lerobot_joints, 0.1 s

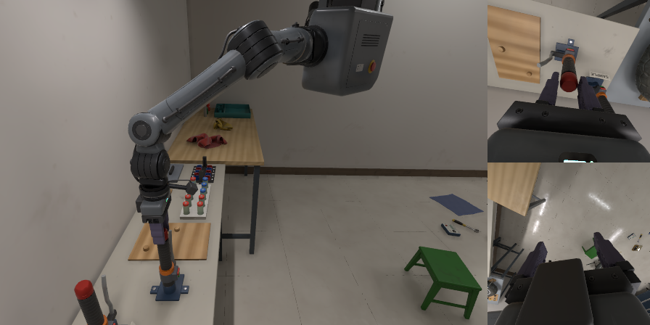R joints -22 133 21 103 -73 36 125, 448 -431 1351, 0 0 -100, 0 -100 0, 94. L joints 84 117 -126 70 -51 15 99, 7 781 1011, 0 0 -100, -77 64 1, 38. Torso joints 620. Base. Camera -512 975 1487, 65 -61 -45, -67 -74 3
{"right_j1.pos": -22.2, "right_j2.pos": 132.8, "right_j3.pos": 21.5, "right_j4.pos": 102.8, "right_j5.pos": -72.7, "right_j6.pos": 36.2, "right_j7.pos": 125.1, "right_grip.pos": 100, "left_j1.pos": 83.7, "left_j2.pos": 116.6, "left_j3.pos": -126.0, "left_j4.pos": 70.4, "left_j5.pos": -50.7, "left_j6.pos": 15.4, "left_j7.pos": 98.9, "left_grip.pos": 40, "t1.pos": 620.0, "forward.pos": 0.0, "left.pos": 0.0, "turn_left.pos": 0.0}

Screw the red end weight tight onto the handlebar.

{"right_j1.pos": -22.2, "right_j2.pos": 132.8, "right_j3.pos": 21.5, "right_j4.pos": 102.8, "right_j5.pos": -72.7, "right_j6.pos": 36.2, "right_j7.pos": 125.1, "right_grip.pos": 100, "left_j1.pos": 87.4, "left_j2.pos": 117.5, "left_j3.pos": -126.1, "left_j4.pos": 69.4, "left_j5.pos": -53.9, "left_j6.pos": 13.5, "left_j7.pos": 111.9, "left_grip.pos": 28, "t1.pos": 620.0, "forward.pos": 0.0, "left.pos": 0.1, "turn_left.pos": 0.0}
